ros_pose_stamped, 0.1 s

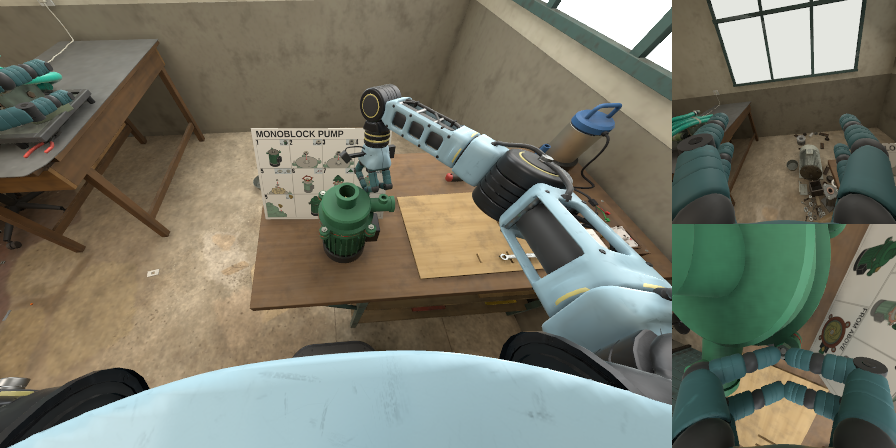R 525 -132 197, -29 2 -96, 92 27 -28, 3, tips 19 -10 110, 19 9 107, -19 6 107, -19 -6 107. L 477 427 527, 100 4 -7, 3 -99 -14, 112, tips 19 66 131, 19 -66 131, -19 -66 131, -19 66 131. Base. Camera 123 -3 675, 53 -4 -85, -8 -100 0
right_pose: {position: {x: 0.5251, y: -0.1324, z: 0.1971}, orientation: {x: -0.599, y: -0.787, z: 0.084, w: 0.123}}
right_gripper: {position: 0.0029}
right_thumb: {thumb_x: 0.0186, thumb_y: -0.0104, thumb_z: 0.1098}
right_index: {index_x: 0.0186, index_y: 0.0087, index_z: 0.1068}
right_middle: {middle_x: -0.0186, middle_y: 0.0060, middle_z: 0.1068}
right_ring: {ring_x: -0.0186, ring_y: -0.0062, ring_z: 0.1069}
left_pose: {position: {x: 0.4774, y: 0.4267, z: 0.5270}, orientation: {x: -0.731, y: 0.036, z: -0.678, w: 0.061}}
left_gripper: {position: 0.1117}
left_thumb: {thumb_x: 0.0186, thumb_y: 0.0661, thumb_z: 0.1310}
left_index: {index_x: 0.0186, index_y: -0.0661, index_z: 0.1310}
left_middle: {middle_x: -0.0186, middle_y: -0.0661, middle_z: 0.1310}
left_ring: {ring_x: -0.0186, ring_y: 0.0661, ring_z: 0.1310}
base: {forward: 0.0000, left: 0.0000, turn_left: 0.000}

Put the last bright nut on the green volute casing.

right_pose: {position: {x: 0.5273, y: -0.1315, z: 0.1966}, orientation: {x: -0.536, y: -0.830, z: 0.077, w: 0.132}}
right_gripper: {position: 0.0073}
right_thumb: {thumb_x: 0.0186, thumb_y: -0.0134, thumb_z: 0.1098}
right_index: {index_x: 0.0186, index_y: 0.0117, index_z: 0.1078}
right_middle: {middle_x: -0.0186, middle_y: 0.0080, middle_z: 0.1068}
right_ring: {ring_x: -0.0186, ring_y: -0.0082, ring_z: 0.1069}
left_pose: {position: {x: 0.4773, y: 0.4262, z: 0.5271}, orientation: {x: -0.731, y: 0.036, z: -0.678, w: 0.061}}
left_index: {index_x: 0.0186, index_y: -0.0662, index_z: 0.1310}
left_middle: {middle_x: -0.0186, middle_y: -0.0662, middle_z: 0.1310}
